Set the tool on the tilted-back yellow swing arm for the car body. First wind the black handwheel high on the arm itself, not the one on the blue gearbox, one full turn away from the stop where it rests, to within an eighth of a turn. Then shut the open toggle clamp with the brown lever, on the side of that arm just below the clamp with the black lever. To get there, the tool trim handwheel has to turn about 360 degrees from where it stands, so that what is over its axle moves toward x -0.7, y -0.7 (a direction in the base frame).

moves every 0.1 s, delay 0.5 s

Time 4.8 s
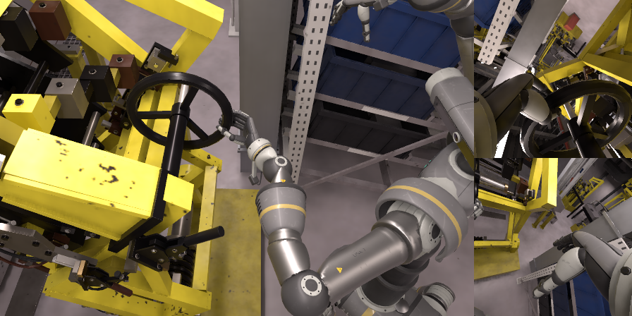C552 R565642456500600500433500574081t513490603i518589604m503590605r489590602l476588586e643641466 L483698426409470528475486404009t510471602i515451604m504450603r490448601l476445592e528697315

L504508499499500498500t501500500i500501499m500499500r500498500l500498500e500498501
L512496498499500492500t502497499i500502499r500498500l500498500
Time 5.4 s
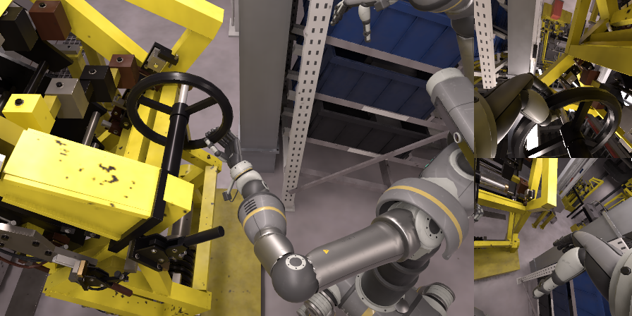C552 R565642456500600500433500574081t513490603i518589604m503590605r489590602l476588586e643641466 L476708427419448527481479404018t509477604i514446605m504448604r490447601l476445592e525695322

L519462499502502475500t502508501i502491500m500492501r500494501l500494500
L512461500502502475500t501504501i503496501m500497501
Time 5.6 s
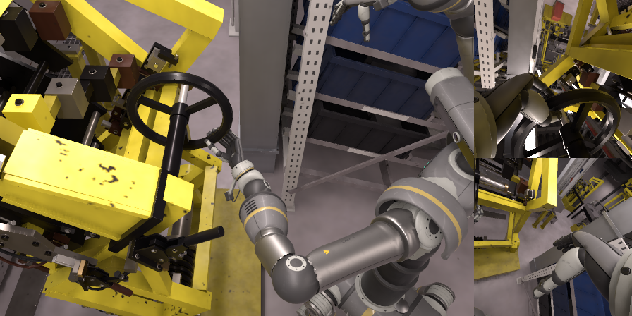C552 R565642456500600500433500574081t513490603i518589604m503590605r489590602l476588586e643640466 L478706426414456528479481404021t511478604i514445605m504446605r490445601l476443592e526695319

L506459500502501474500
L501459500502500474500l501500500e516453503
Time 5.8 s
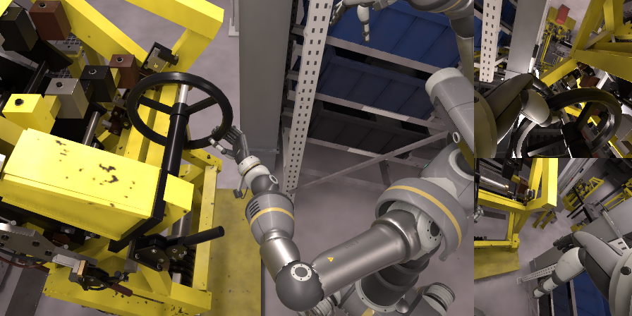C552 R565642456500600500433500574081t513490603i518589604m503590605r489590602l476588586e643640466 L482703426410466528476484404024t511480603i514443605m504444604r490443601l476440592e528694315

L496461501501500474500e521448507
L491464501501499476500
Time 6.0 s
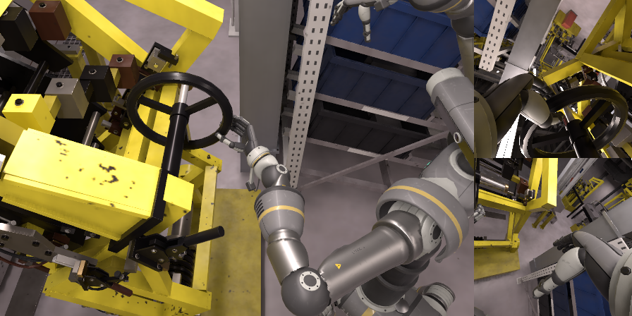C552 R566641456500600500433500574081t513490603i518589604m503590605r489590602l476588586e643640466 L487695426406482529472491404035t512484604i515437604m504436604r490435602l476434592e530691313

L488468500502498479500e523453513
L487472500502498481500e512472513
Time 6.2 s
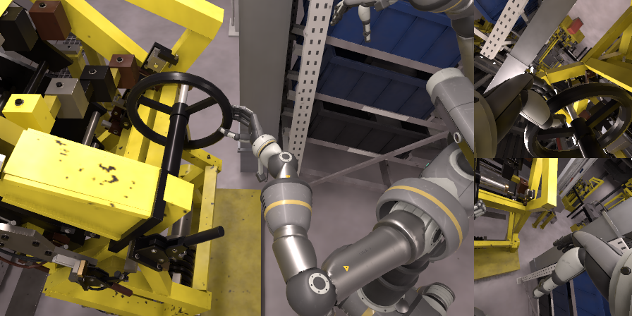C552 R565641456500600500433500574081t513490603i518589604m503590605r489590602l476588586e643640466 L489687426405499530470497405040t513487604i517434605m504434605r490435602l476432592e533683313

L482473500502498480500t500496500i500504500m500504500r500504500l500502500e498489516
L476473501502498477500t500495500i500505500m500505500r500505500l500504500e489497522
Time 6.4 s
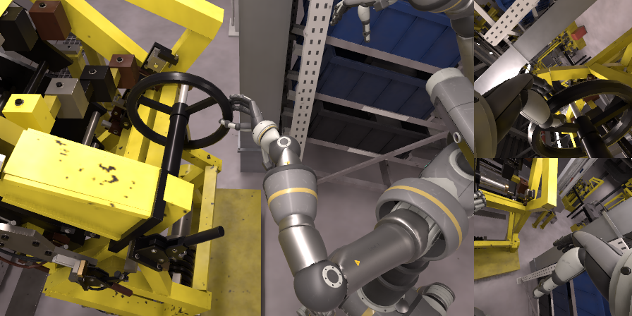C552 R566641456500600500433500574081t513490603i518589604m503590605r489590602l476588586e643641466 L489679426406517530470504405039t513487604i518435605m504435605r490435602l477432592e537672314

L473475502502499477500t500495500i500505500m500505500r500505500e486498527
L475480502501499480500t500496500i500506500m500505500r500505500l500504500
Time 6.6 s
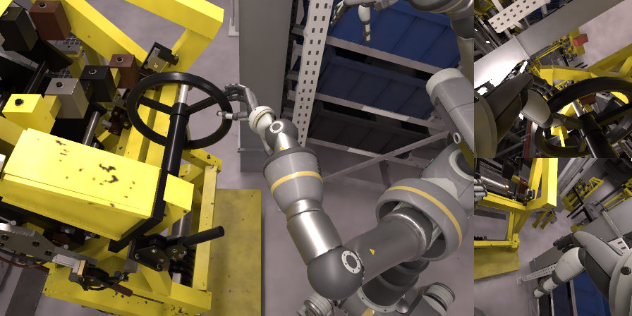C552 R566641456500600500433500574081t513490603i518589604m503590605r489590602l476588586e643641465 L486670426411535529473510404039t513487604i518435605m504435605r490435602l477432592e542661317

L480485502501499484500t500496500i500505500m500505500r500505500l500504500
L485490501501499488500t500496500i500506500m500505500r500505500l500504500
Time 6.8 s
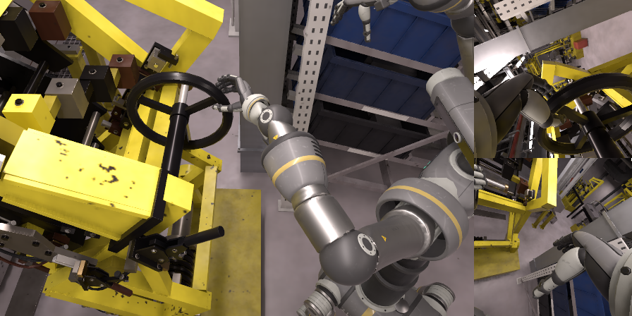C552 R566641456500600500433500574081t513490603i518589604m503590605r489590602l476588586e643641466 L483665426416547528476515404038t513486604i518436605m504436605r490436602l477433592e542658321

L490495500500499493500t500501500i500506500m500505500r500505500l500504500
L495498500t500499500i500502500m500501500r500501500l500505500
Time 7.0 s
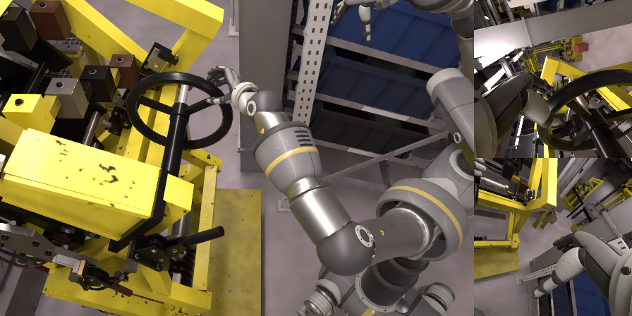C552 R565642456500600500433500574081t513490603i518589604m503590605r489590602l476588586e643641466 L477660426425560528480520404031t513482604i518439605m504440605r490440602l477436592e539658326

Lt501484496i499507497m500504498r500502499l500507500
Lt502469489i499513495m500507497r500504499l500506500
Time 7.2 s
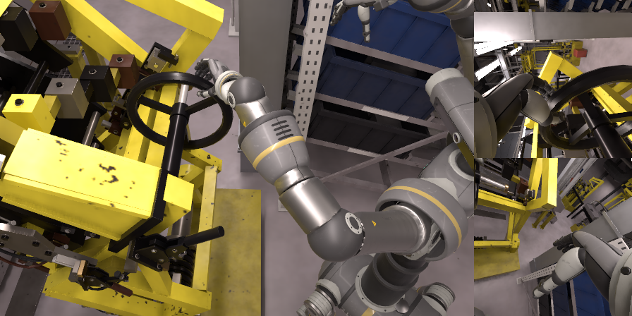C552 R566641456500600500433500574081t513490603i518589604m503590605r489590602l476588586e643641466 L473657427433569528484523404026t513481605i518443606m504442605r490443602l477438592e537657332

Lt504461482i499519492m500510495r500505498
L503501499500500502500t504464483m500511495r500506498
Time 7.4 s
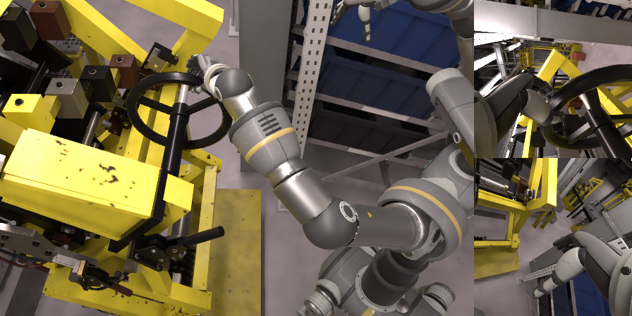C552 R566641456500600500433500574081t513490603i518589604m503590605r489590602l476588586e643641466 L471656427437572528485524404025t513481605i518445606m504444606r490444603l477440592e536657335

L509503499500501506500t504464483i499520492m500512495l499502500
L517508499500501511500
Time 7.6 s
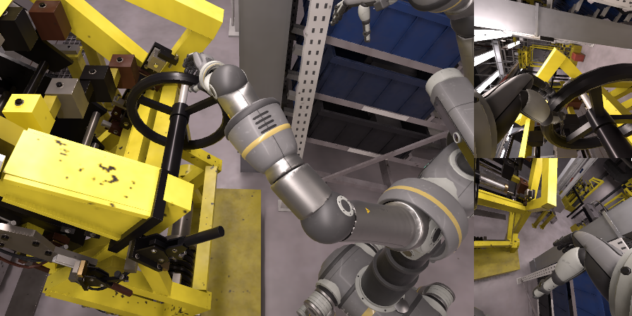C552 R566641456500600500433500574081t513490603i518589604m503590605r489590602l476588586e643641466 L470655427437573527486523404023t513481605i518446606m504444606r490445602l477444592e536657336

L526514498500501515500
L530520498499502518500
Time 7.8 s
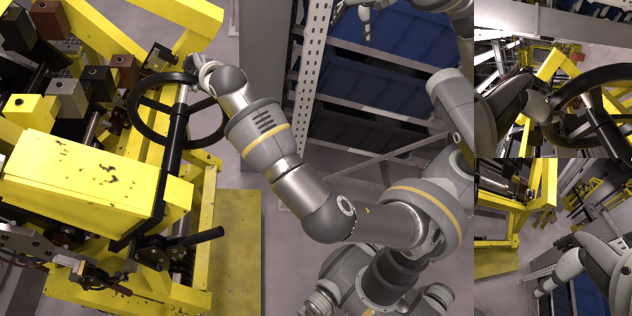C552 R565641456500600500433500574081t513490603i518589604m503590605r489590602l476588586e643641466 L470656427437573527486524404021t513478604i518446605m503444605r490445602l477447592e536657336

L530526499499502520500
L527529499499502521500e524487480
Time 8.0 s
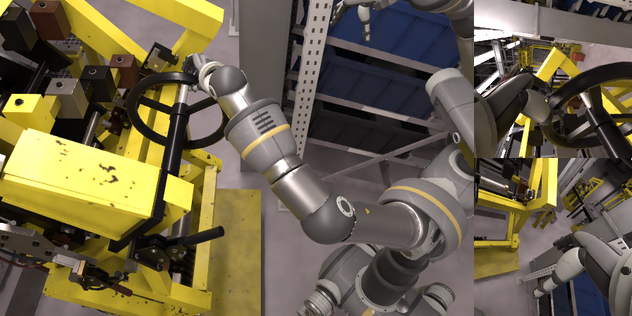C552 R565642456500600500433500574081t513490603i518589604m503590605r489590602l476588586e643641466 L471656427434570527484523404020t512477604i517446605m503444605r489445602l477448592e537657334

L523528499498502518500e524483488
L518526499498502514500e507500490
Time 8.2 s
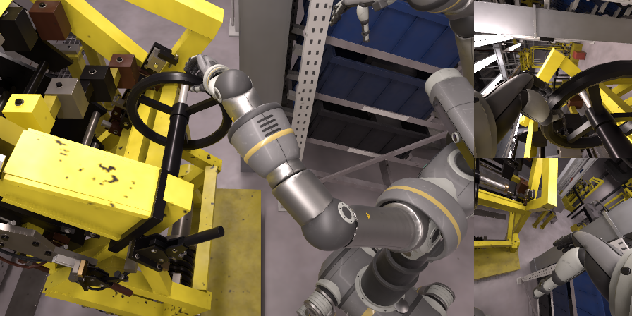C552 R565642456500600500433500574081t513490603i518589604m503590605r489590602l476588586e643641466 L473658427429565528482522404020t512477604i516446605m502444605r489444602l477449592e538658328

L514524499498501512500e488524487
L512523499499501512500l500502499e479536487
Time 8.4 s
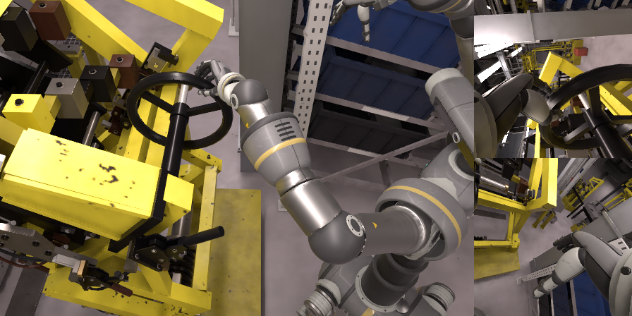C552 R565642456500600500433500574081t513490603i518589604m503590605r489590602l476588586e643641466 L480663426419551529477518404019t511477604i516446605m502445605r489444602l476449592e542658322

L510526500499501514500
L509536500498501519500
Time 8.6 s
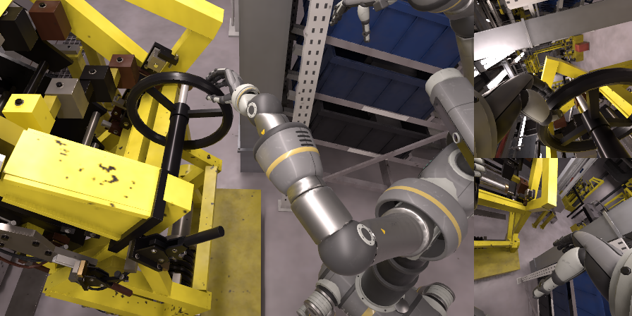C552 R565642456500600500433500574081t513490603i518589604m503590605r489590602l476588586e643641466 L483667426414541529474514404019t511477604i516446605m502445605r489444602l476449592e547654320

L506547500498500524500
L500550500498500526500
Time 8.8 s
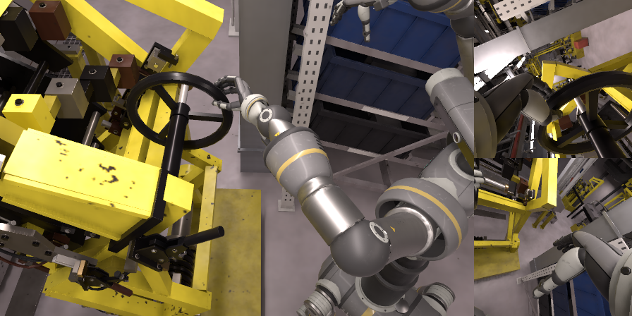C552 R565642456500600500433500574081t513490603i518589604m503590605r489590602l476588586e643641466 L486672426409530530472509404019t511477604i516446605m502445605r489444602l476449592e544658317

L493549500498500526500
L487546500498499525500t508465483m501508497
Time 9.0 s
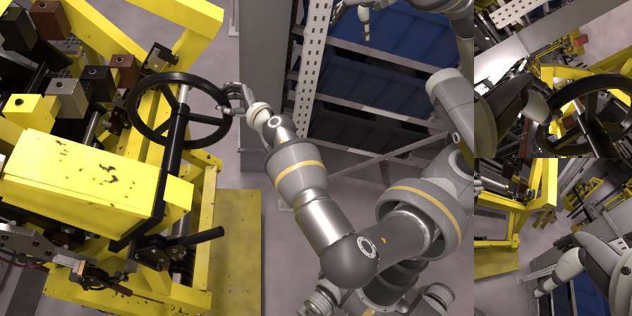C552 R565641456500600500433500574081t513490603i518589604m503590605r489590602l476588586e643641466 L487676426407521530471505405018t511477604i516447605m502446605r489444602l476450591e540667315

L481545500498498524500
L478540500499498523500
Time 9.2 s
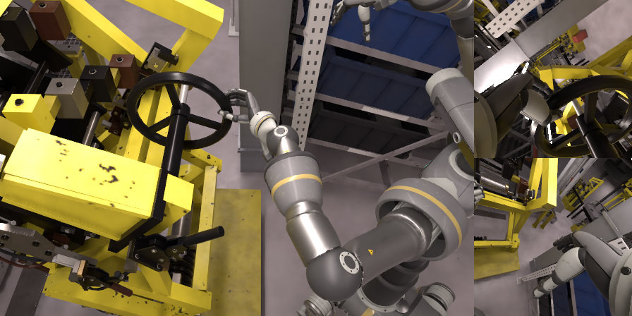C552 R566641456500600500433500574081t513490603i518589604m503590605r489590602l476588586e643641466 L488682426405509530470500405018t510477604i516447605m502446605r489445602l475449591e534679314

L476535500499499520500t508467485l501504499
L479528500499499516500t504484495i501510497m500503499r500501500l501503500
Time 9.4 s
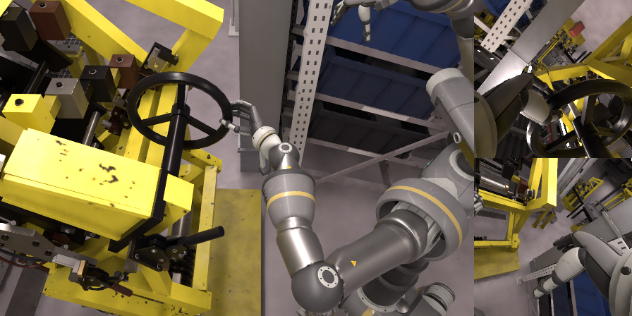C552 R566642456500600500433500574081t513490603i518589604m503590605r489590602l476588586e643641466 L488690426405489530471493405017t510477604i516447605m502447604r489446602l475448592e530690314

L484522500499499512500t500501500i500501500m500499500r500499500l500501500
L493514499499500505500t500501500i500499500m500498500r500498500l500499500
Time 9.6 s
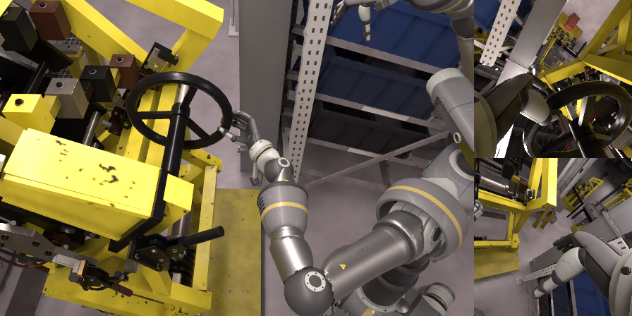C552 R566641456500600500433500574081t513490603i518589604m503590605r489590602l476588586e643641466 L485698426409472529474486404016t510476604i516447605m503448604r489447602l475447592e528694316

L503506499499501496500t501501500r500497500
L512495498500501490500i500500499m500499500l500498500
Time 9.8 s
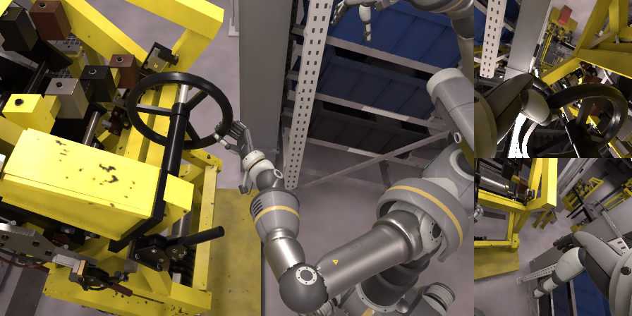C552 R566641456500600500433500574081t513490603i518589604m503590605r489590602l476588586e643641466 L480704427414456527479482404015t511475604i516447605m503449604r489448601l475446592e526695319

L519486498501501486500t501499499i500500499m500499499r500497500l500498500
L524477499501502481500t500502499i500497499m500496499r500494500l500497500
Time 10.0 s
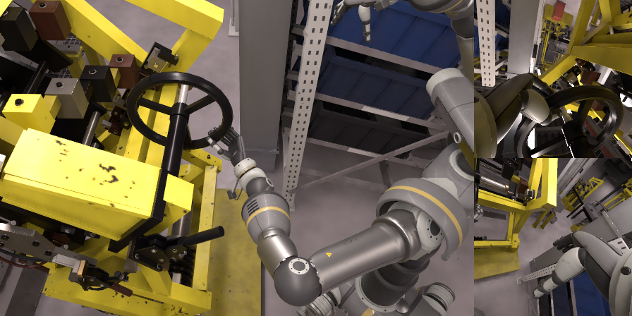C552 R566641456500600500433500574081t513490603i518589604m503590605r489590602l476588586e643641466 L476707427420446527482479404016t511476604i516446605m503449604r489449601l475446592e524695323

L525470499501502477500t501507500i500492500m500490500r500490501l500490500
L523465499502502475500t502508500i501491500m501489500r500491501l500490500
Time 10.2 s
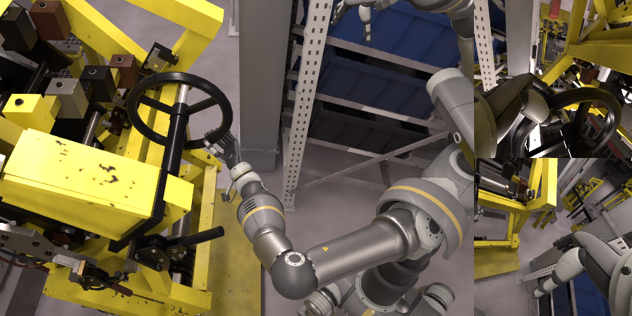C552 R566642456500600500433500574081t513490603i518589604m503590605r489590602l476588586e643641466 L475709427421445527482478404022t509479604i516444606m503446605r489447601l475445592e524695322

L518462499502502474500t502505501i501494500m501494501l501492499
L513460500502502474500i501498500l502497499
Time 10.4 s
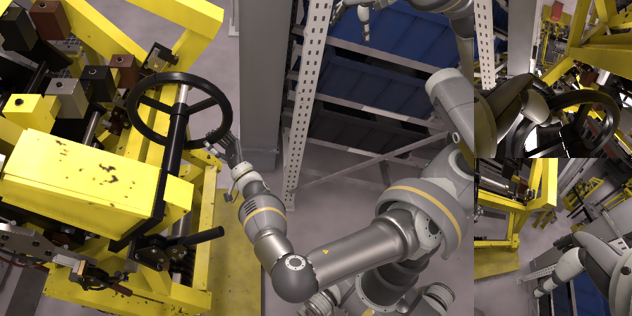C552 R565642456500600500433500574081t513490603i518589604m503590605r489590602l476588586e643641466 L477708426417452528480480404023t511480604i516443605m503445605r489445601l475444592e526695319

L507459500502501474500t500500501
L500459500502500473500t500499500i501501500l501500500
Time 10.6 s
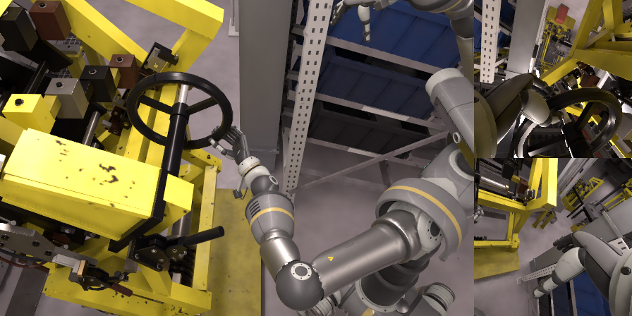C552 R566641456500600500433500574081t513490603i518589604m503590605r489590602l476588586e643641466 L484701426409469529475485404029t511482604i516440605m503441604r489440602l475440592e528695315

L496459501502499473500
L492464501502499476500
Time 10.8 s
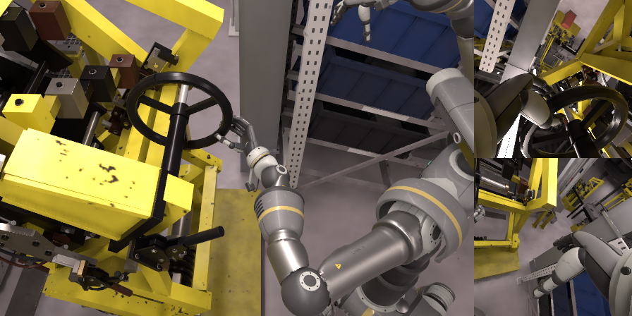C552 R566641456500600500433500574081t513490603i518589604m503590605r489590602l476588586e643641466 L487696426406481529472490404039t512486604i516435605m503435604r489435602l475434592e530691313

L490472500501499481500
L489477499502499485500e524461516
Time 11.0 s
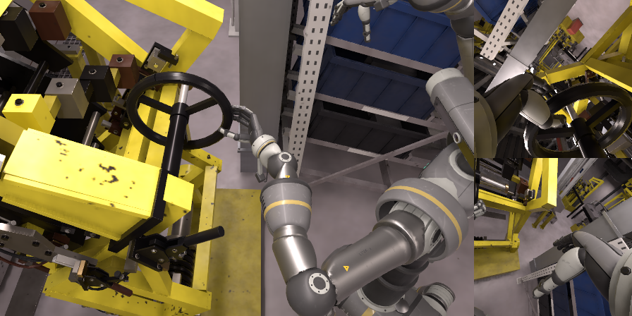C552 R566641456500600500433500574081t513490603i518589604m503590605r489590602l476588586e643641466 L489687426405499531470497405041t513487604i517434605m504435605r489435602l476433591e533683313

L487478500502498485500t500499500m500501500r500502500l500502500e508482513
L481476501502498481500t500495500i500504500m500505500r500505500l500506500
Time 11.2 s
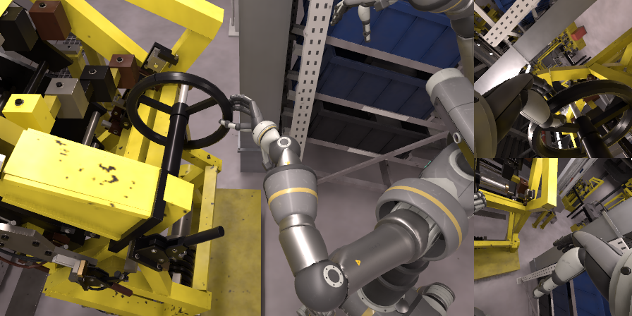C552 R566641456500600500433500574081t513490603i518589604m503590605r489590602l476588586e643641466 L489679426406517531470504405040t513487605i518435605m504435605r489434602l477433591e538670315

L475474502501498477500r500505500
L473477501501499477500t500496500i500504500m500505500r500505500l500505500
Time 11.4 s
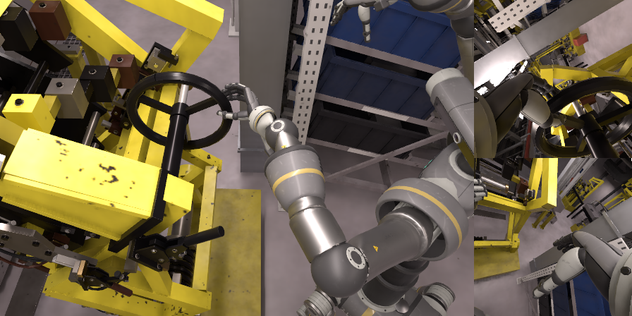C552 R566641456500600500433500574081t513490603i518589604m503590605r489590602l476588586e643641466 L486671426411534530472510405039t513486604i518435605m504435605r489434602l477433592e545657318

L476482502501499481500t500496500i500504500m500505500r500505500l500505500
L482487501501499486500t500496500i500504500m500505500r500505500l500505500
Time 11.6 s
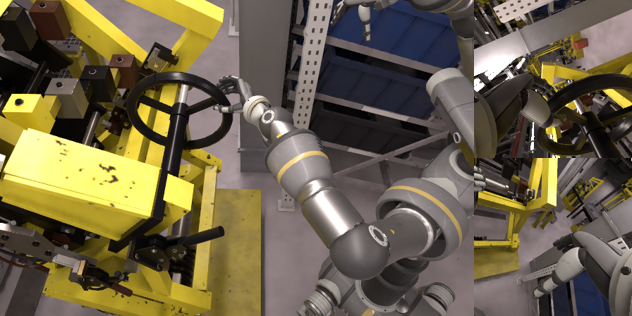C552 R566641456500600500433500574081t513490603i518589604m503590605r489590602l476588586e643641466 L484666426414543529475514404039t513486604i518435605m504435605r489435602l477433592e547653321

L487492501500499490500t500496500i500504500m500505500r500505500l500505500
L492496500500499495500t500501500i500504500m499500500r500505500l500505500
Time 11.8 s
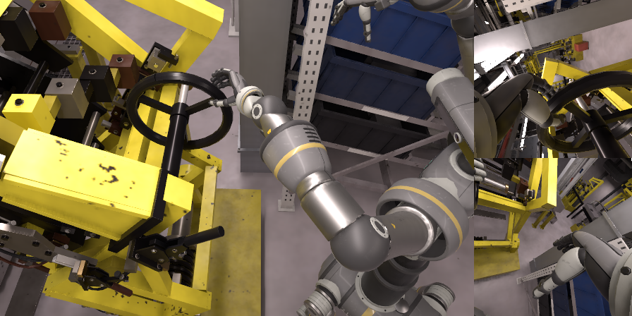C552 R566641456500600500433500574081t513490603i518589604m503590605r489590602l476588586e643641466 L479661426422556528479519404032t513483604i518438605m504439605r489439602l477438592e542655325

Li500504501r500503500l500505500
Li500504501r500500499l500505500
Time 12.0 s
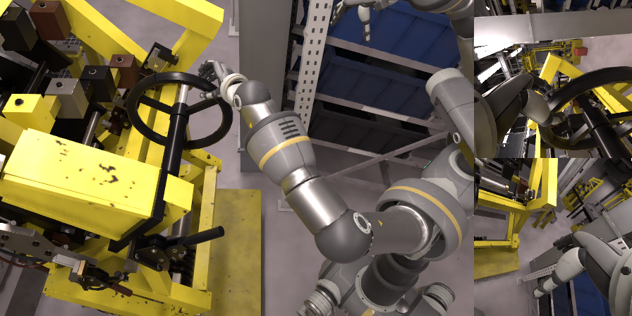C552 R565642456500600500433500574081t513490603i518589604m503590605r489590602l476588586e643641466 L475658426429565528482522404029t513482604i518440605m504440605r489441602l477439592e539656330

L499500499t500485497i500504499m500504499r500503499l500501500
L500500499t502471490i499511495m501508497r500504499
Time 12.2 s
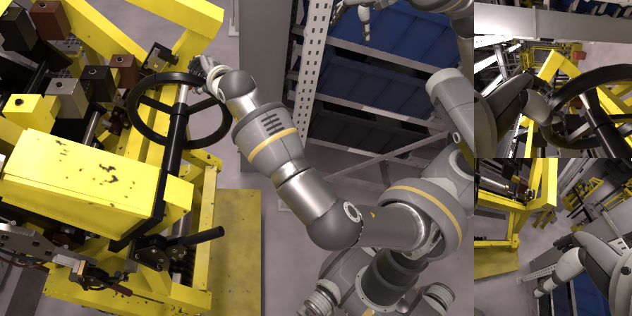C552 R566641456500600500433500574081t513490603i518589604m503590605r489590602l476588586e643641466 L472656427435571528485523404026t513480605i518442605m504443605r489444602l477443592e537656335

L505502499500500503500t504462483i499518492m501511496r501505498
L512505499500501508500i499518492m501511496r501506498
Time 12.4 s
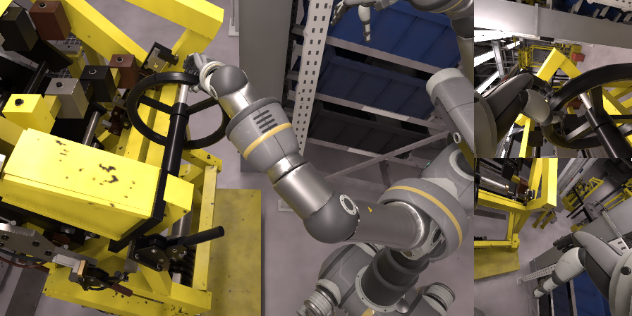C552 R566641456500600500433500574081t513490603i518589604m503590605r489590602l476588586e643641466 L470655427437573527486524404026t513482605i518445606m503443605r489445603l477447592e537656336

L521511499500502513500i499519492m501513496r501507498l500501500
L529517499499502517500r501506498
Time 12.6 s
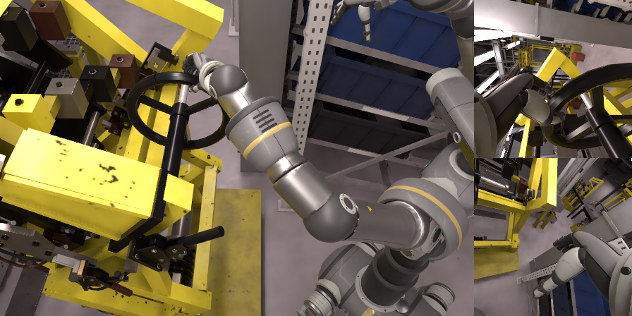C552 R566641456500600500433500574081t513490603i518589604m503590605r489590602l476588586e643641466 L470655427437573527486524404024t513481605i518445606m503443605r489445602l477449592e537656336

L529521499499502518500m500513495e518495475
L524523500499502517500
